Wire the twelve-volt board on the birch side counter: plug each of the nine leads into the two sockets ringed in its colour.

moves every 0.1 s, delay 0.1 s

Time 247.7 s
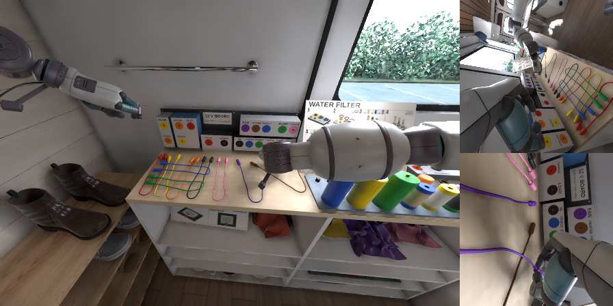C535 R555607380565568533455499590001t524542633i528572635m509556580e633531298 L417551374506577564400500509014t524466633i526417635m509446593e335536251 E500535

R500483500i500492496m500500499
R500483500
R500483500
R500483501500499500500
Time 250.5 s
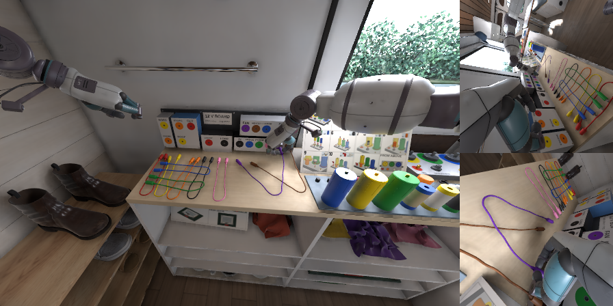C535 R560601394538585535408538509000t525544633i527572635m509556578e636521294 L417552374506577564400500509014t524466633i526417635m509446593e335536251 E500535

hold
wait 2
R500500501499501500500
R500500502497503500500
R499500504495506500500
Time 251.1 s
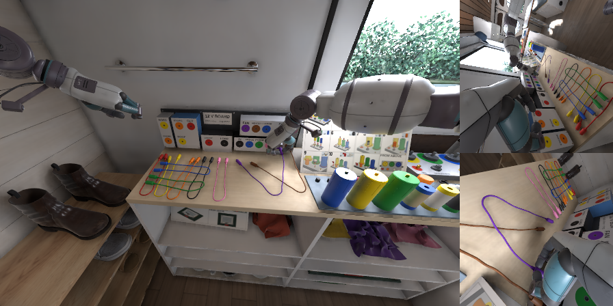C535 R560601394539586534408538510000t525544633i527572635m509556578e635521294 L417552374506577564400500509014t524466633i526417635m509446593e335536251 E500535

R498500505494507500500
R499500505494507500500
R499499504495506500500
R500499503496504500500
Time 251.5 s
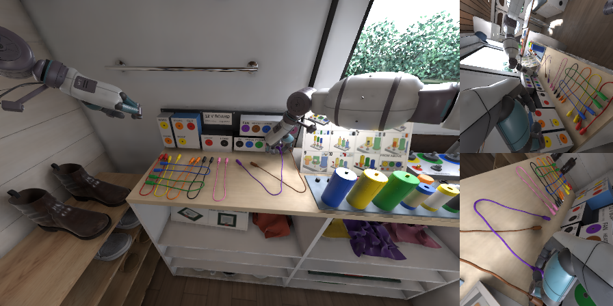C535 R560601395541588524409538515000t525544633i527572635m509556578e632521297 L417552374506577564400500509014t524466633i526417635m509446593e335536251 E500535

R500500502498503501500
R500500501
R500500500500500500500
hold
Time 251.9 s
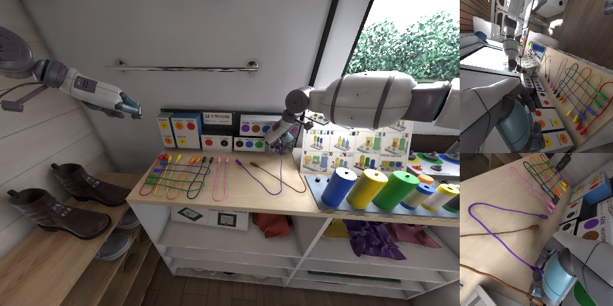C535 R560601396541589519409538518000t525544633i527572635m509556578e630521299 L417552374506577564400500509014t524466633i526417635m509446593e335536251 E500535

hold
R500500502499498500500
R500500503498497500500
R501500505498497500500
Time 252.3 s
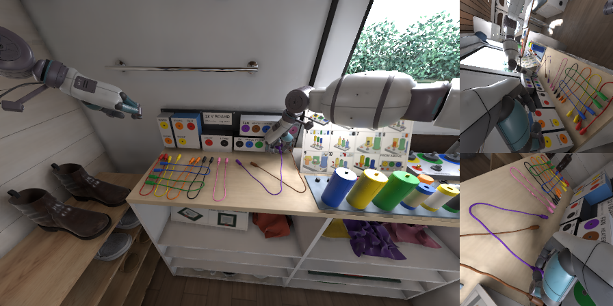C535 R560601396541589519409538516000t525544633i527572635m509556578e630521299 L417552374506577564400500509014t524466633i526417635m509446593e335536251 E500535

R501500506
R501501506e495497503
R500501505e496498503
hold
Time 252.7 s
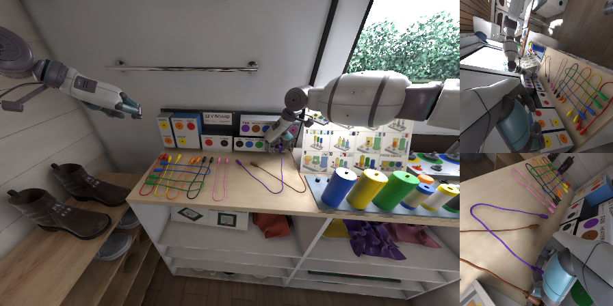C535 R560601398541589519409539513000t525544633i527572635m509556578e628521301 L417552374506577564400500509014t524466633i526417635m509446593e335536251 E500535

hold
Rt500508497i502490494m500500501
Rt500510495i502488492
Rt500512494i502486491
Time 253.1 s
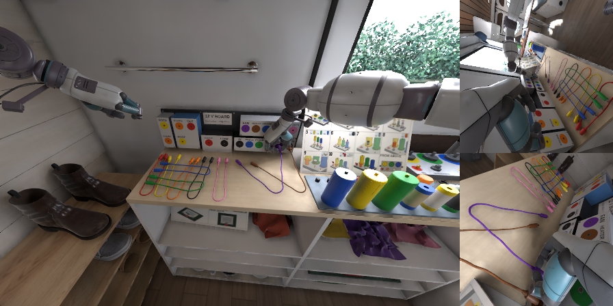C535 R560602399541589519409539513000t526543633i528571635m509556578e627522301 L417552374506577564400500509014t524466633i526417635m509446593e335537251 E500535

Rt501510496i502488493
R501499501t501512495i503486492
Rt501514494i503485491
Rt501515493i503483489
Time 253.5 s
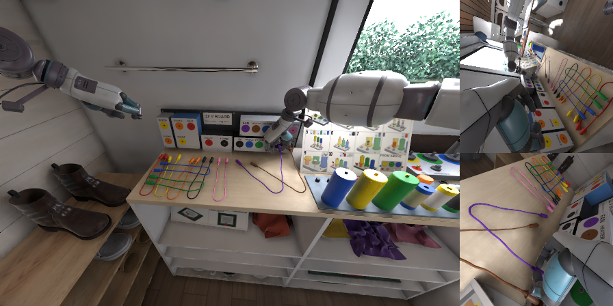C535 R560602399541589519409539513000t525543633i528571635m509556579e627522301 L417552374506577564400500509014t524466633i526417635m509446593e335537251 E500535

Rt502516492
Ri504482488
hold
R500499501
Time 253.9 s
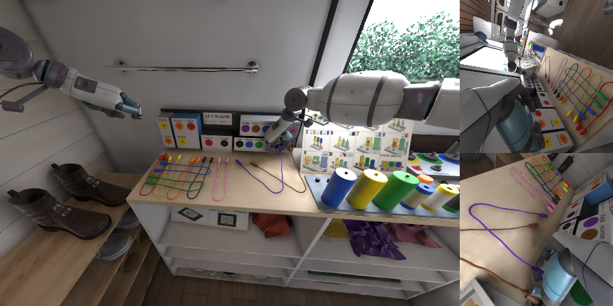C535 R560602399541589519409539513000t525544633i527571635m509556579e627522301 L417552374506577564400500509014t524466633i526417635m509446593e335537251 E500535

R499498503
R499498504
hold
R500498503
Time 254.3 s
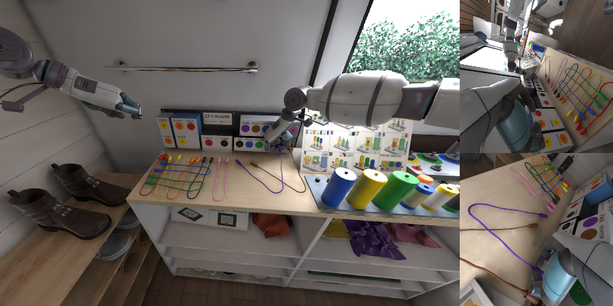C535 R560601399541589519409539513000t527544633i527571635m509556579e627522301 L417552374506577564400500509014t524466633i526417635m509446593e335537251 E500535

hold
hold
Rt499516492
hold
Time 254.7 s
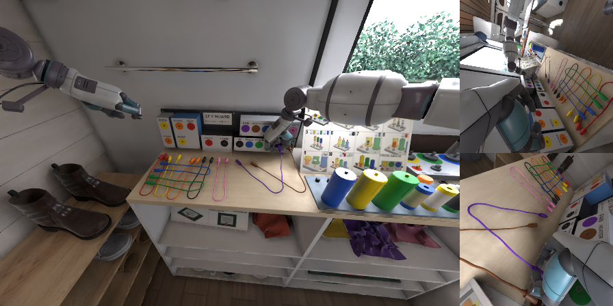C535 R560601399541589519409539513000t527544633i527572635m509556579e627522301 L417552374506577564400500509014t524466633i526417635m509446593e335537251 E500535

hold
hold
hold
hold
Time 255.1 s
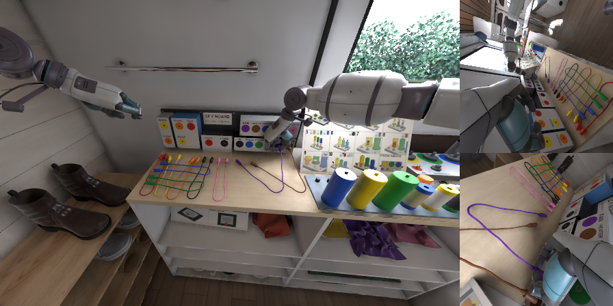C535 R560601400541589519409539513000t526544633i527572635m509556579e627522301 L417552374506577564400500509014t524466633i526417635m509446593e335537251 E500535

hold
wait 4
R500499502
hold
hold
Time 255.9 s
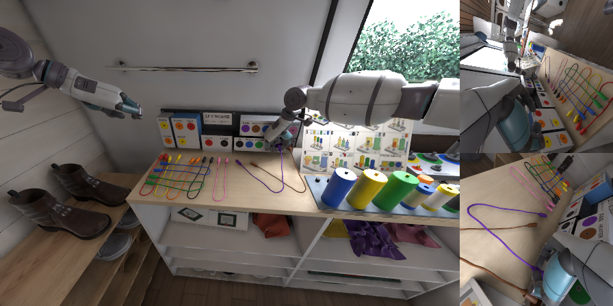C535 R560601400541589519409539513000t526544633i527572635m509556579e627522302 L417552374506577564400500509014t524466633i526417635m509446593e335537251 E500535

hold
hold
R500498502
Rt499515493i504481487
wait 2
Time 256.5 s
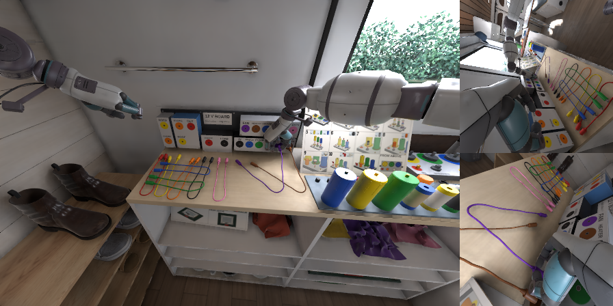C535 R560601400541589519409539513000t526544633i527572635m509556579e627522302 L417552374506577564400500509014t524466633i526417635m509446593e335537251 E500535

hold
hold
R500499503
hold
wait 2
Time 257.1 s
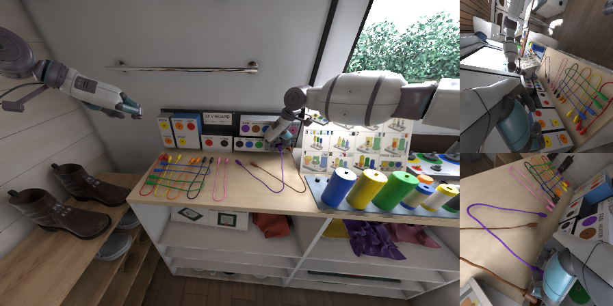C535 R560601400541589519409539513000t526544633i527572635m509556579e627522302 L417552374506577564400500509014t524466633i526417635m509446593e335537251 E500535

hold
hold
R500498503
hold
hold
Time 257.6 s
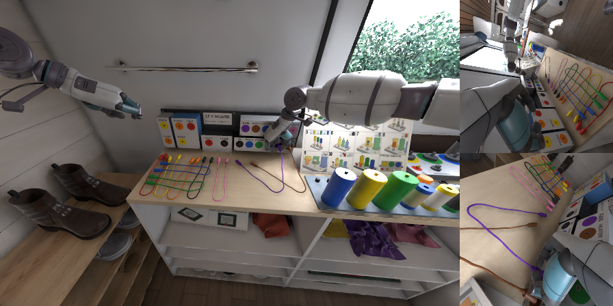C535 R560601400541589519409539513000t526544633i527572635m509556579e627522302 L417552374506577564400500509014t524466633i526417635m509446593e335537251 E500535

hold
hold
R500499504
hold
hold
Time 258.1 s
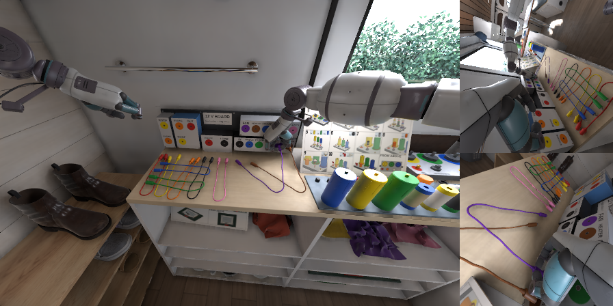C535 R560601400541589519409539513000t526544633i527572635m509556579e626522302 L417552374506577564400500509014t524466633i526417635m509446593e335537251 E500535

hold
hold
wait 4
R500499500
R500499496
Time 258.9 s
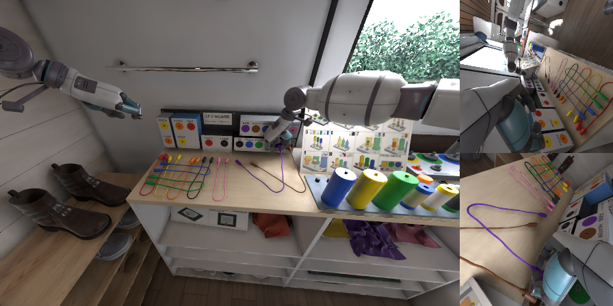C535 R560601400541589519409539513000t526544633i527572635m509556579e627522302 L417552374506577564400500509014t524466633i526417635m509446593e335537251 E500535

R499500492
R499500489
R498499488
R499499490
